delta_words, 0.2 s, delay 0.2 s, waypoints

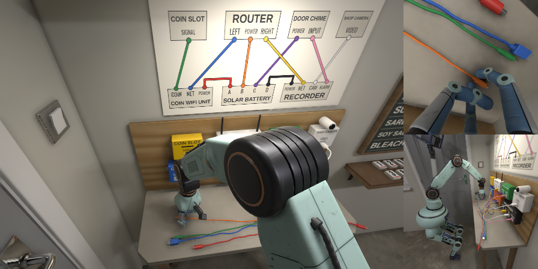R -55 653 404, -6 100 -1, -99 -6 -10, 28, tips 0 28 102, 17 10 147, -16 9 146. Base. Head -8 34. Camera 1428, 0 56 83, 100 0 0

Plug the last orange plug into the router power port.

R away 1 close 8t500500500i493496499m507497499 B499500500 E500501
